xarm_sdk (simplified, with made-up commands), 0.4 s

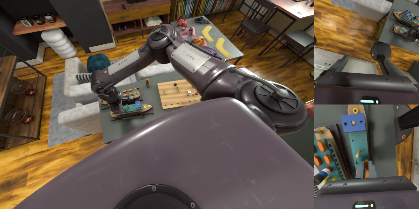R 446 29 115, -1 0 -100, -94 35 1, 11. L 348 385 499, 0 0 -100, 0 -100 0, 110. Base. Head -31 65. Camera 108 -29 745, 36 -23 -90, -52 -85 0
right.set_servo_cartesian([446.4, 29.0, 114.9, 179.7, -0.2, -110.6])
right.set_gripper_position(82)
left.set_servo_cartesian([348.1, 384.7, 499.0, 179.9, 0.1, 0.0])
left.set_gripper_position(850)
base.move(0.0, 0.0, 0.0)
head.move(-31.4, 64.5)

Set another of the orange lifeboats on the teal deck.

right.set_servo_cartesian([447.3, 29.1, 112.4, 179.7, -0.1, -110.6])
right.set_gripper_position(0)
left.set_servo_cartesian([348.0, 384.6, 499.0, 179.9, 0.0, 0.0])
